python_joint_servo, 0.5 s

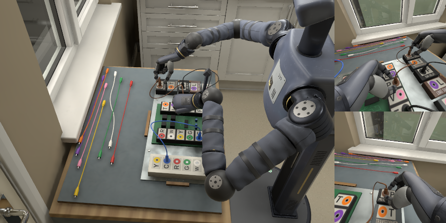R joints 40 58 -44 120 45 -60 76, 548 -193 72, 14 49 -86, 98 -22 4, 9, tips 15 31 124, 15 66 126, 7 43 67, -10 41 60, -22 40 55. L joints 55 28 -70 126 28 -78 97, 449 -51 67, 0 -54 -84, -100 1 0, 12, tips 15 -27 124, 15 -65 126, 7 -43 68, -10 -41 60, -22 -40 54. Torso joints 632. Base. Camera 445 889 977, 5 -70 -71, -100 -8 1
right.servo_j([0.706, 1.008, -0.770, 2.086, 0.782, -1.052, 1.321])
right.gripper.move(0.009)
right.move_thumb(0.015, 0.031, 0.124)
right.move_index(0.015, 0.066, 0.126)
right.move_middle(0.007, 0.043, 0.067)
right.move_ring(-0.010, 0.041, 0.060)
right.move_little(-0.022, 0.040, 0.055)
left.servo_j([0.952, 0.489, -1.228, 2.201, 0.484, -1.357, 1.694])
left.gripper.move(0.012)
left.move_thumb(0.015, -0.027, 0.124)
left.move_index(0.015, -0.065, 0.126)
left.move_middle(0.007, -0.043, 0.068)
left.move_ring(-0.010, -0.041, 0.060)
left.move_little(-0.022, -0.040, 0.054)
torso.move(0.632)
base.move(0.000, 0.000, 0.000)

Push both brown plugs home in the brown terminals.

right.servo_j([0.772, 1.085, -0.783, 2.038, 0.979, -1.004, 0.997])
right.gripper.move(0.008)
right.move_thumb(0.016, 0.030, 0.124)
right.move_index(0.015, 0.064, 0.126)
right.move_middle(0.006, 0.043, 0.073)
right.move_ring(-0.010, 0.041, 0.064)
right.move_little(-0.022, 0.040, 0.058)
left.servo_j([1.036, 0.561, -1.225, 2.223, 0.623, -1.343, 1.509])
left.gripper.move(0.009)
left.move_thumb(0.016, -0.030, 0.125)
left.move_index(0.015, -0.064, 0.125)
left.move_middle(0.007, -0.043, 0.072)
left.move_ring(-0.010, -0.041, 0.064)
left.move_little(-0.022, -0.040, 0.057)
base.move(0.000, 0.000, -0.001)
